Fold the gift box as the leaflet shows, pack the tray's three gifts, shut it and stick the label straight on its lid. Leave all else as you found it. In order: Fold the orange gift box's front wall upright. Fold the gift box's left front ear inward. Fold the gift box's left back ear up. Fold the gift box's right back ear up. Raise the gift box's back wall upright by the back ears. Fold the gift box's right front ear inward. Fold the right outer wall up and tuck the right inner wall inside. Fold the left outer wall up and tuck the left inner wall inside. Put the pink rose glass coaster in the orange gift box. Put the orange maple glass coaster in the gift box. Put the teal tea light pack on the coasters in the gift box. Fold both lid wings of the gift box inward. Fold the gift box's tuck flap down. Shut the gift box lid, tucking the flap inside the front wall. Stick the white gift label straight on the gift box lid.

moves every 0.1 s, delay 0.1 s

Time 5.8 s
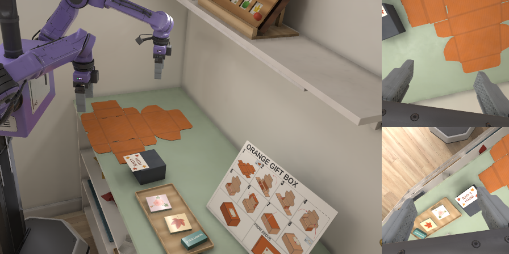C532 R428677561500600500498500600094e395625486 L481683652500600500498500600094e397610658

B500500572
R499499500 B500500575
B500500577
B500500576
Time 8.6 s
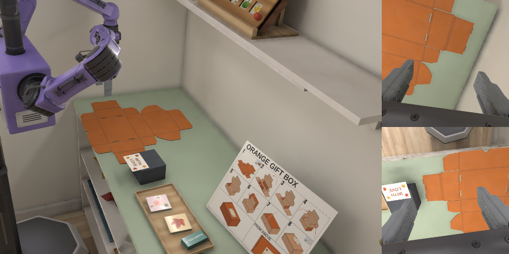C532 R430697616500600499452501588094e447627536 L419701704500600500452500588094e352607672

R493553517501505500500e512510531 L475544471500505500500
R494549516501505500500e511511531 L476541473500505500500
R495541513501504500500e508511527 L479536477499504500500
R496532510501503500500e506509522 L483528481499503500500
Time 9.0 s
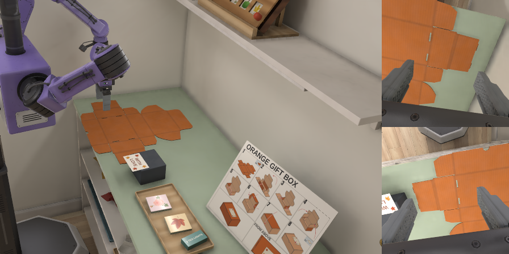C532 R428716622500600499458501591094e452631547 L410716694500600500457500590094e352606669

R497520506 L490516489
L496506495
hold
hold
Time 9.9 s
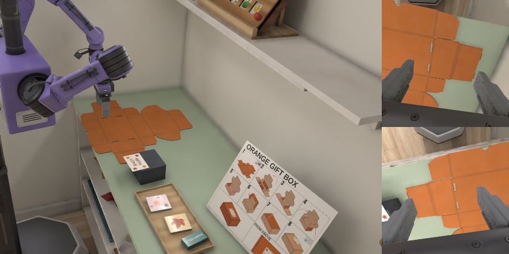C532 R427721623500600500459500591094e453632551 L408721691500600500459500591094e351606673

Le483508535
Le483510536
R502503503500500500494 L499502497500503500460e484513535
R506509510 L496507489500510500460e490511526
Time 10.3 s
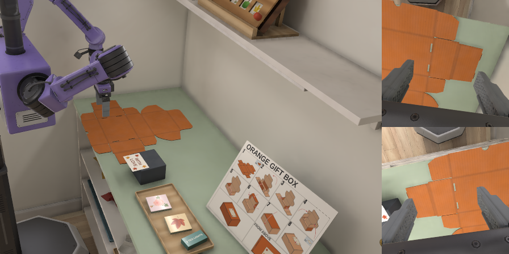C532 R427721624500600500459500591094e453633551 L408721692500600500459500591092e345610687

R510516518 L494512481500517500460e497508514
R514521524 L493514477500521500460e502504506
R515523526 L493515476500522500460e505503503
R515524526 L492515476500522500482e506503502
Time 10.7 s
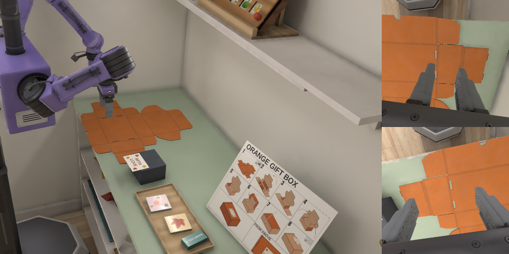C532 R431727630500600500459500591088e455637559 L405725685500600500479500598008e345612691

R515524527 L492515476500522500500e508503501
R515524527 L491514476500522500500e509504501
R516524527 L492514476500522500500e510504500
R515525527 L493515476500522500500e512505500
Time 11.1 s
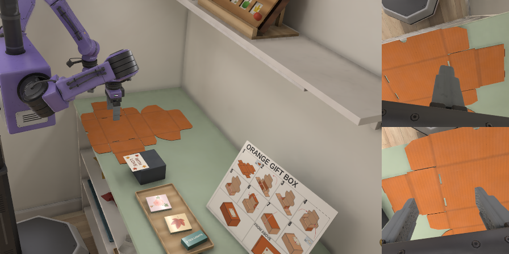C532 R437736640500600500459500591088e456644569 L402730676500600500508500600000e348613691

R515524527 L494516477500521501500
R515524527 L497515477500521500500
R515524527 L499516478499521500500
R515526526e497526522 L502516479499522500500
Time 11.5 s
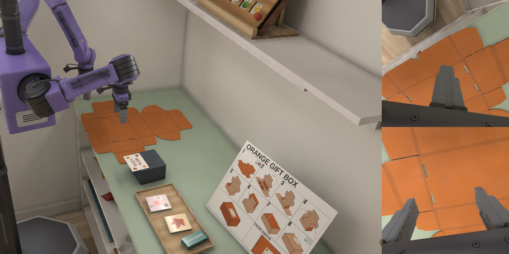C532 R443745650500600500459500591088e456652578 L400736667500600500535500594000e354615690

R514527524e496527520 L505517480500522500500e524509492
R511529520e496527518 L508517480500522500500e526510490
R508529514e496524515 L510518480500522500500e526512492
R505528507e497522512 L511518481499521500500
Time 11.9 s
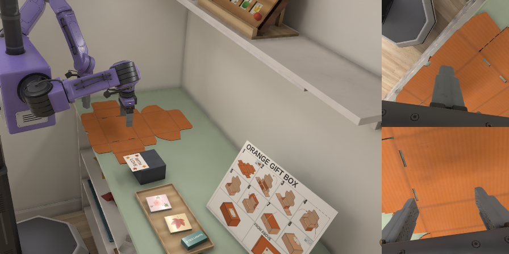C532 R448755658499600500459500591088e454662585 L402743660499600500560500580000e364619686

R502526503 L512518482500521500500
R500522501 L512518482500521500500
R500518500 L513520481500522499500
R500514500 L513524482499521499500
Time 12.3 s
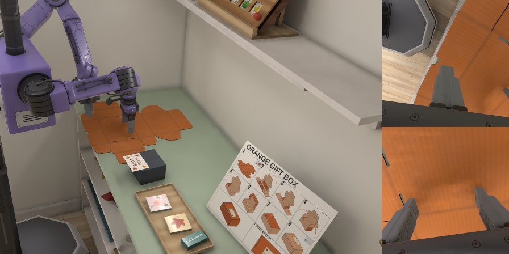C532 R449765660500600500459500591088e454667588 L406750653499600500580500560000e373626684

R500512500 L511527484499519499500
R500510500 L507529490500512500500
R500510500 L503526495500506500500
R500511500 L501516499
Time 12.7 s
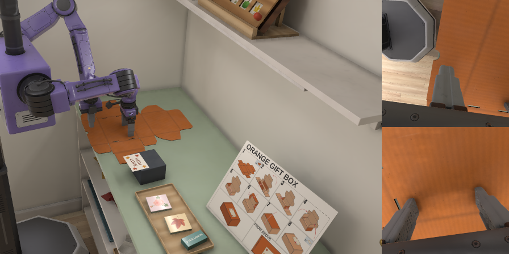C532 R449767660500600500459500591088e453669589 L409760647499600500591500542000e382634680

hold
hold
hold
hold
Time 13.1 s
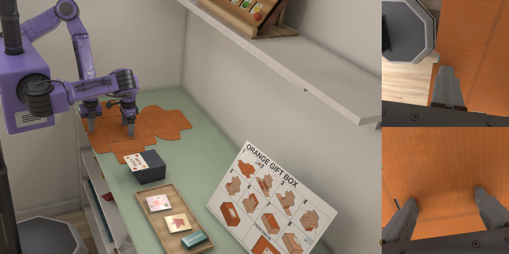C532 R449767660500600500459500591088e453669589 L409763647500600500591500541000e383635680

hold
hold
L503501503
hold
L503501503
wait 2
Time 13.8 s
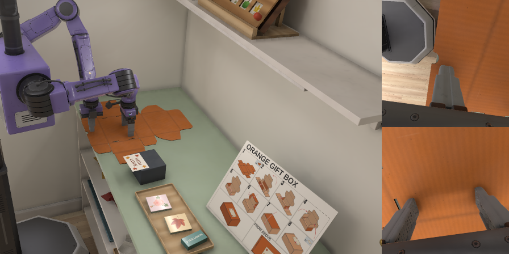C532 R449767660500600500459500591088e453669589 L409763647500600500591500541000e382635680

hold
R500510500
R502509501
R508509507
R515509513e497515506
R522509518e494519508 Le500501501
